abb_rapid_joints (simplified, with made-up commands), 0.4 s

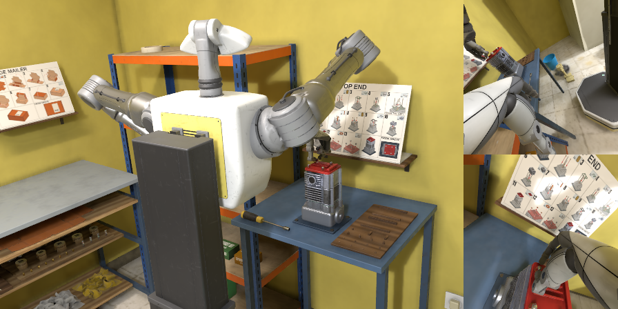R joints 110 28 -113 95 -109 62 -67, 616 -9 242, -1 -1 -100, 96 -27 0, 5, tips 17 35 122, 19 67 124, 7 47 80, -11 43 71. L joints 17 102 -67 141 80 -16 -36, 311 360 117, 0 0 -100, -30 95 0, 74, tips 9 10 133, 16 -112 134, 6 -47 81, -11 -43 72. Torso joints 875. Base. Camera -827 -788 817, 73 61 -31, 62 -78 -8
T_ROB_R: MoveAbsJ [110.0,28.5,-113.2,94.7,-108.7,61.7,-66.8], v10, fine, tool0;
T_ROB_R: g_MoveTo 5.4;
T_ROB_R: Set_thumb [17.2,35.4,122.4];
T_ROB_R: Set_index [18.5,67.0,124.0];
T_ROB_R: Set_middle [7.2,47.0,80.1];
T_ROB_R: Set_ring [-10.6,43.3,71.4];
T_ROB_L: MoveAbsJ [17.0,101.8,-67.2,141.0,80.3,-15.7,-35.6], v10, fine, tool0;
T_ROB_L: g_MoveTo 73.6;
T_ROB_L: Set_thumb [8.7,10.2,133.0];
T_ROB_L: Set_index [16.4,-112.5,134.2];
T_ROB_L: Set_middle [6.2,-46.8,80.7];
T_ROB_L: Set_ring [-10.7,-43.4,71.9];
Set_torso [875.3];
Set_base [0.0,0.0,0.0];

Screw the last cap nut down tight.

T_ROB_R: MoveAbsJ [109.5,35.4,-114.7,98.9,-115.5,43.0,-88.4], v80, fine, tool0;
T_ROB_R: g_MoveTo 0.0;
T_ROB_R: Set_thumb [18.4,42.0,122.5];
T_ROB_R: Set_index [19.5,59.3,124.1];
T_ROB_R: Set_middle [7.1,47.1,80.2];
T_ROB_R: Set_ring [-10.5,43.4,70.6];
T_ROB_L: MoveAbsJ [17.1,102.0,-67.2,141.0,81.0,-15.7,-36.3], v10, fine, tool0;
T_ROB_L: g_MoveTo 73.9;
T_ROB_L: Set_thumb [8.8,10.4,133.3];
T_ROB_L: Set_index [16.6,-112.6,134.2];
T_ROB_L: Set_ring [-10.7,-43.4,71.8];
Set_torso [874.3];
